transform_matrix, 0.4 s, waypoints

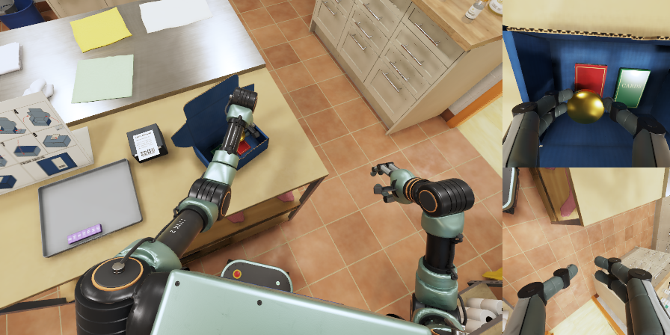R 482 -271 1102, 48 13 -87, 81 32 50, 24, tips 0 -21 145, 12 20 147, -12 20 146. L 634 194 949, 6 9 -99, -79 62 1, 46, tips 0 33 145, 12 -27 146, -12 -35 147. Base. Camera 143 62 1780, 40 7 -91, 20 -98 2
right matrix: -0.342 0.808 0.480 0.482 0.939 0.317 0.135 -0.271 -0.044 0.497 -0.867 1.102; gripper: 0.024; thumb: 0.000 -0.021 0.145; index: 0.012 0.020 0.147; middle: -0.012 0.020 0.146
left matrix: -0.615 -0.787 0.057 0.634 -0.781 0.617 0.095 0.194 -0.110 0.014 -0.994 0.949; gripper: 0.046; thumb: 0.000 0.033 0.145; index: 0.012 -0.027 0.146; middle: -0.012 -0.035 0.147
base: 0.000 0.000 0.000

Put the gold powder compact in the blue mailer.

right matrix: -0.342 0.808 0.480 0.482 0.938 0.319 0.133 -0.271 -0.045 0.496 -0.867 1.102
left matrix: -0.610 -0.790 0.059 0.633 -0.785 0.613 0.088 0.196 -0.106 0.007 -0.994 0.915; gripper: 0.032; thumb: 0.000 0.022 0.143; index: 0.012 -0.024 0.146; middle: -0.012 -0.021 0.144
